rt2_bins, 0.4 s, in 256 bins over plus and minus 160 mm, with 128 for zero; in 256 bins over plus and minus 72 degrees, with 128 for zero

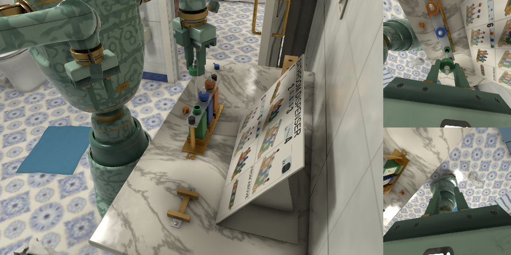R 362 -199 221, 0 0 -100, -19 -98 0, 33. L 498 12 268, 0 0 -100, 98 -19 0, 32. Base. Camera 925 -487 638, -50 55 -66, 76 64 -4

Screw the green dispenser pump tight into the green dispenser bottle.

0 128 128 128 128 128 128 179 128 128 120 128 128 128 202 128 128 128
